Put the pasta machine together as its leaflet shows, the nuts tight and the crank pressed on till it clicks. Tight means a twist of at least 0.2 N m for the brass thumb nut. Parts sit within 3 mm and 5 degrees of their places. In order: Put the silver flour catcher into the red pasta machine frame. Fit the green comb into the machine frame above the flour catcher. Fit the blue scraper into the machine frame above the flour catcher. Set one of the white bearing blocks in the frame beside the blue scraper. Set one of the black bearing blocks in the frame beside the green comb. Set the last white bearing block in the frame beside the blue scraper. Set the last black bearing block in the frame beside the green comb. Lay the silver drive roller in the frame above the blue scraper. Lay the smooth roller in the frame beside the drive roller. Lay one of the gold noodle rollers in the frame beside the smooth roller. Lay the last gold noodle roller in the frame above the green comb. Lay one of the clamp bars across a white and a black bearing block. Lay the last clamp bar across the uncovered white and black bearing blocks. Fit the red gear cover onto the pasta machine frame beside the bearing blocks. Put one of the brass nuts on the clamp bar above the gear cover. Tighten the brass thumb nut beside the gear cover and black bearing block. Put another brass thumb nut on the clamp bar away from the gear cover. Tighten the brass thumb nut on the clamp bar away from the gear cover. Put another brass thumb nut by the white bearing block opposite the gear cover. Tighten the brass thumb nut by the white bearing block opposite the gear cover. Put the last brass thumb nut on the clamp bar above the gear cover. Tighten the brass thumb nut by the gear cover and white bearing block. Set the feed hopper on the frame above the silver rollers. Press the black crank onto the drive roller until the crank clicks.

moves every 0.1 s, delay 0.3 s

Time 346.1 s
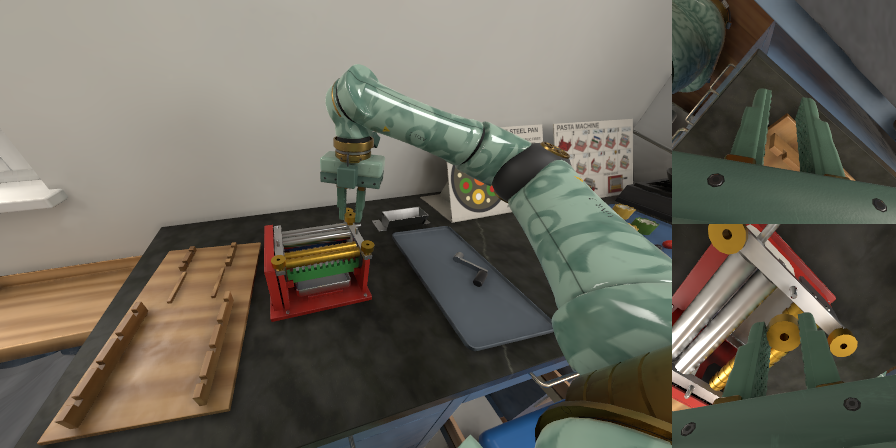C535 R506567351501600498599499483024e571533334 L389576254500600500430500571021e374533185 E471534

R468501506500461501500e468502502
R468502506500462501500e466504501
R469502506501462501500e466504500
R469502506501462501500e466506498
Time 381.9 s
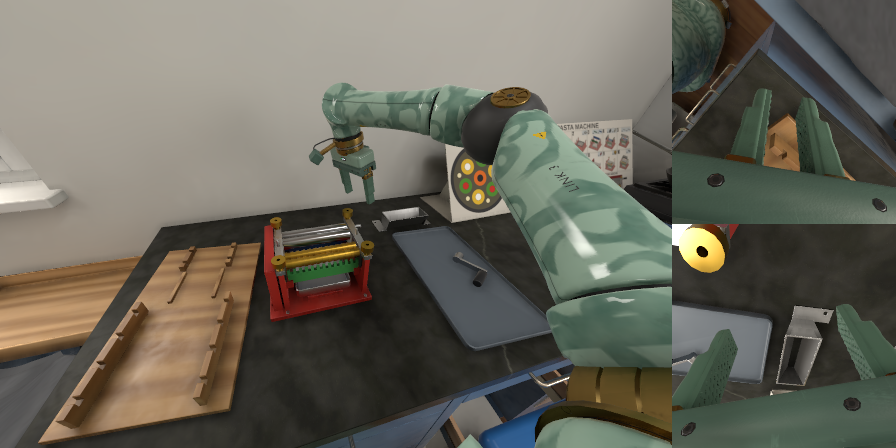C534 R523574388526596506447509584079e559519332 L389576254500600500430500571021e374533185 E471534

R546522524506511495500e509521505
R542520522506510495500e507521504
R536517519505508495500
R527512514504506496500
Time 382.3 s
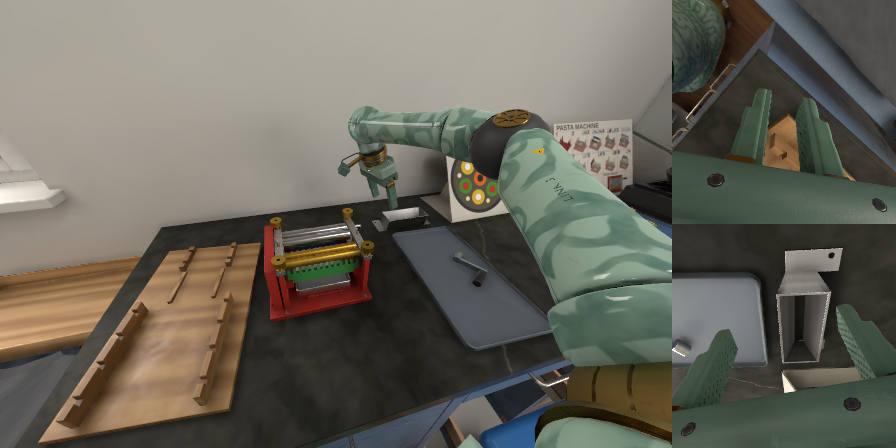C534 R542583398534593509462505592079e564526334 L389576254500600500430500571021e374533185 E471534

R517508510503504498500
R508504505
hold
hold
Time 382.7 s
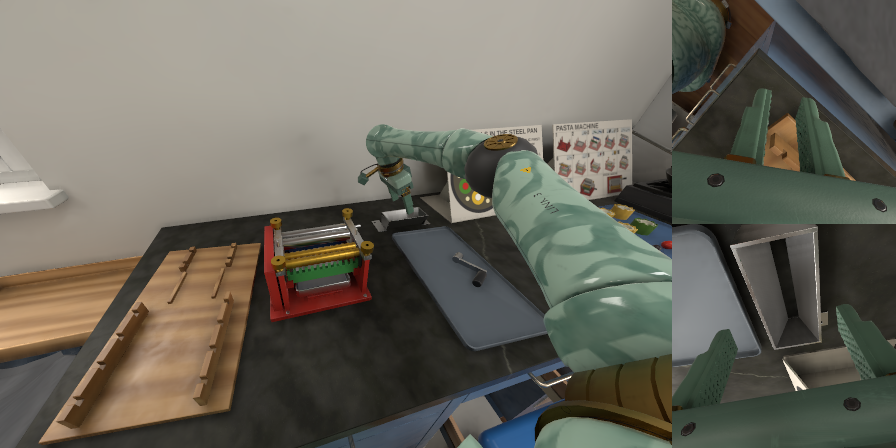C534 R556590405541591510473502596079e564533335 L389576254500600500430500571021e374533185 E471534

R500499500
hold
hold
hold
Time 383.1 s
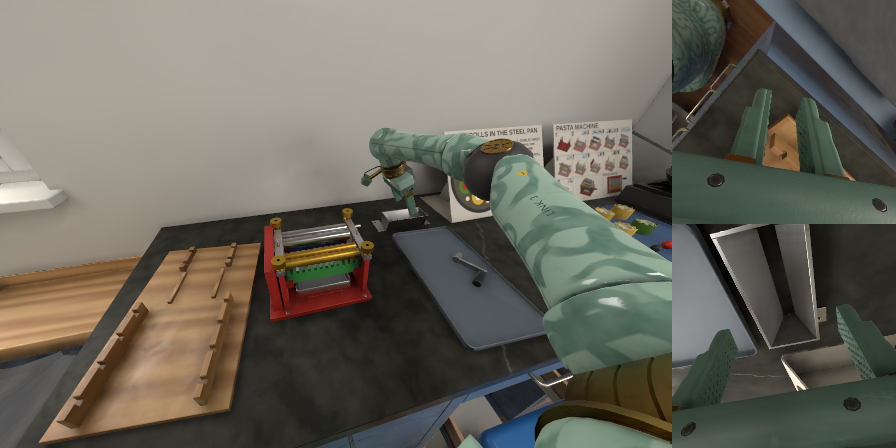C534 R558591406541590510474501596079e564533335 L389576254500600500430500571021e374533185 E471534

R500506500500501500500
R500513500
R501519500
R501521500
R501518499
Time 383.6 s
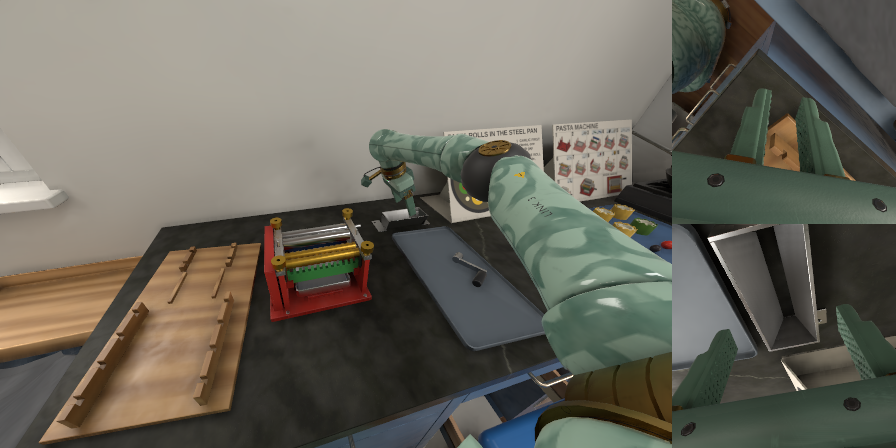C534 R558594407542590510475501597079e564534335 L389576254500600500430500571021e374533185 E471534

R500512500500501500500
R500506500
hold
hold
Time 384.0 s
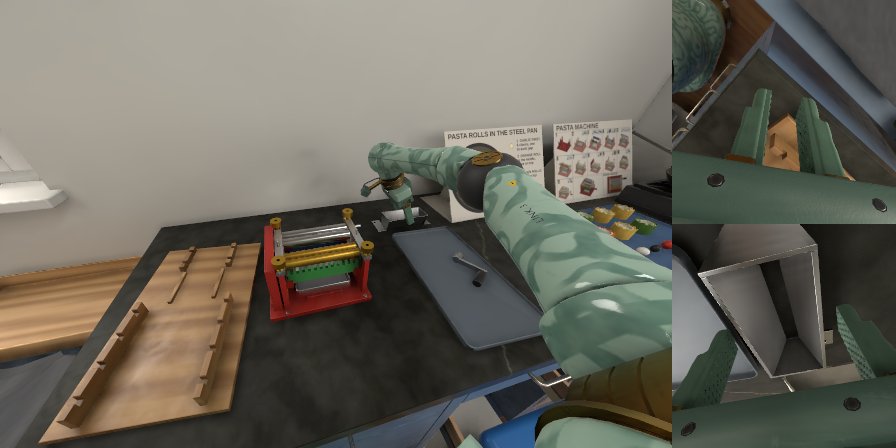C534 R558602407542590509475501597079e563538336 L389576254500600500430500571021e374533185 E471534

R501499499500500500460
R500499499500500500460
R500499500500500500460
R500499500500500500490
R500499500500500500490
